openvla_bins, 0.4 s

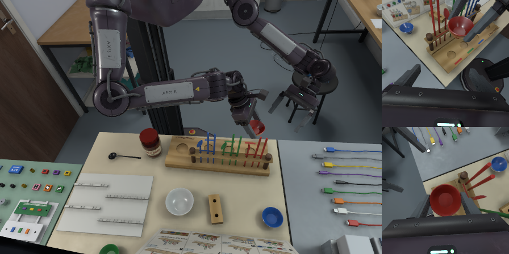R 231 2 825, 52 68 52, -39 73 -56, 67. L 348 -28 859, -51 80 32, -58 -60 55, 110. Base. Camera 831, -9 -63 -77

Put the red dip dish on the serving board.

134 172 181 128 128 129 143 128 128 128 128 128 128 255 128 128 128
